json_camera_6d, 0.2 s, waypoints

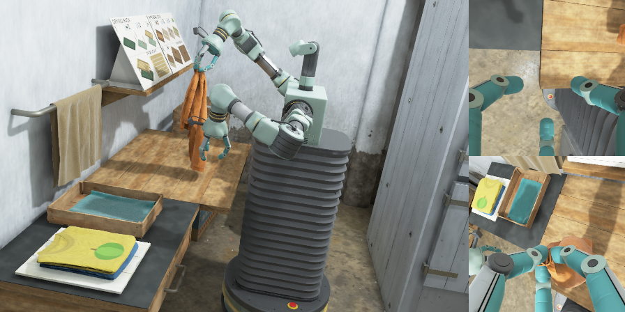R -150 -361 1770, -56 82 -14, 14 26 96, 3, tips 0 -6 146, 5 8 147, -13 2 145. L -88 -9 1614, -18 82 54, -40 -56 72, 59, tips 0 38 146, 32 -19 147, -32 -19 147. Base. Camera 1593, 11 -93 -35
{"right": {"position": [-0.150, -0.361, 1.770], "rotation": [-0.817, -0.513, 0.261, 0.144, 0.257, 0.956], "gripper": 0.003, "thumb": [0.000, -0.006, 0.146], "index": [0.005, 0.008, 0.147], "middle": [-0.013, 0.002, 0.145]}, "left": {"position": [-0.088, -0.009, 1.614], "rotation": [-0.897, 0.085, -0.434, -0.403, -0.562, 0.723], "gripper": 0.059, "thumb": [0.000, 0.038, 0.146], "index": [0.032, -0.019, 0.147], "middle": [-0.032, -0.019, 0.147]}, "base": [0.000, 0.000, 0.000]}

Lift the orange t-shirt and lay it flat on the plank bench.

{"right": {"position": [-0.152, -0.353, 1.764], "rotation": [-0.840, -0.523, 0.141, 0.045, 0.192, 0.980], "gripper": 0.031, "thumb": [0.000, 0.020, 0.128], "index": [-0.026, -0.015, 0.117], "middle": [0.018, -0.010, 0.121]}, "left": {"position": [-0.088, -0.009, 1.614], "rotation": [-0.897, 0.085, -0.434, -0.402, -0.562, 0.722], "gripper": 0.059, "thumb": [0.000, 0.038, 0.146], "index": [0.032, -0.019, 0.147], "middle": [-0.033, -0.019, 0.147]}, "base": [0.000, 0.000, 0.000]}
